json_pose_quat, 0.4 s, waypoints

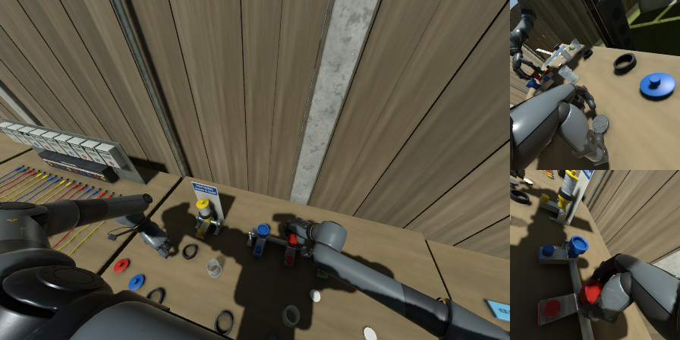R 473 -36 101, -1 0 -100, 69 73 0, 45, tips 17 16 124, 26 77 125, 6 79 124, -15 72 121. L 302 492 21, -1 -2 -100, 18 98 -2, 30, tips 18 -14 108, 27 -78 109, 6 -44 75, -13 -40 67. Base. Camera 129 23 775, 70 21 -68, 29 -96 0
{"right": {"position": [0.473, -0.036, 0.101], "rotation": [0.003, -0.370, -0.929, 0.001], "gripper": 0.045, "thumb": [0.017, 0.016, 0.124], "index": [0.026, 0.077, 0.125], "middle": [0.006, 0.079, 0.124], "ring": [-0.015, 0.072, 0.121]}, "left": {"position": [0.302, 0.492, 0.021], "rotation": [0.002, -0.092, -0.996, 0.008], "gripper": 0.030, "thumb": [0.018, -0.014, 0.108], "index": [0.027, -0.078, 0.109], "middle": [0.006, -0.044, 0.075], "ring": [-0.013, -0.040, 0.067]}, "base": [0.000, 0.000, 0.000]}

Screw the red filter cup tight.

{"right": {"position": [0.478, -0.036, 0.101], "rotation": [-0.003, -0.734, -0.679, -0.003], "gripper": 0.030, "thumb": [0.018, 0.032, 0.121], "index": [0.025, 0.069, 0.123], "middle": [0.006, 0.073, 0.123], "ring": [-0.015, 0.073, 0.121]}, "left": {"position": [0.302, 0.492, 0.020], "index": [0.026, -0.077, 0.109]}}
